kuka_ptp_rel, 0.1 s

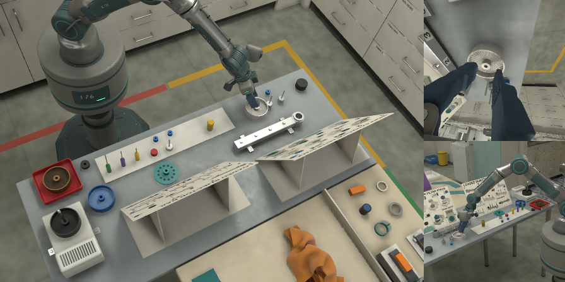R joints -57 44 90 23 24 -42, 384 613 73, 8 41 -91, -98 19 0, 34. Torso joints 199. Base. Camera 1268 51 1444, -46 22 -86, 28 96 9

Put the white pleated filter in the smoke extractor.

PTP_REL {A1 -0.04, A2 1.68, A3 -2.13, A4 -0.44, A5 0.44, A6 0.52}
